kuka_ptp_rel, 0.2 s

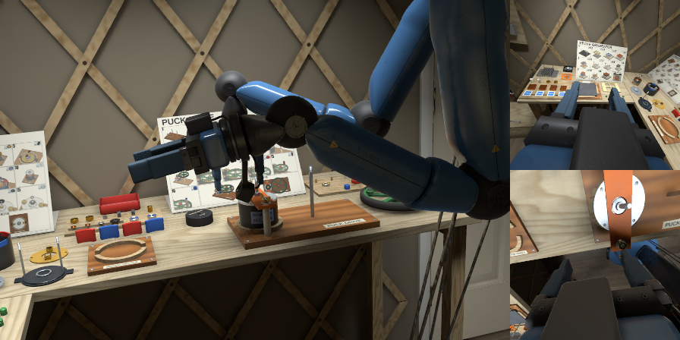R joints -14 22 92 0 -114 69, 540 -103 168, 0 0 -100, -82 -57 0, 92. L joints 25 -17 137 0 -42 0, 481 402 344, 89 41 -20, 42 -91 0, 56. Torso joints 796. Base. Camera 67 1057 531, 34 -91 -26, -94 -33 -7

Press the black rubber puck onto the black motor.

R: PTP_REL {A1 0.02, A2 -0.12, A3 0.25, A4 0.01, A5 -0.09, A6 -0.01}
L: PTP_REL {A1 0.01, A2 -0.13, A3 0.16, A4 0.01, A5 0.02, A6 -0.01}
SET_base({forward 30.9, left 22.1, turn_left 0.00})
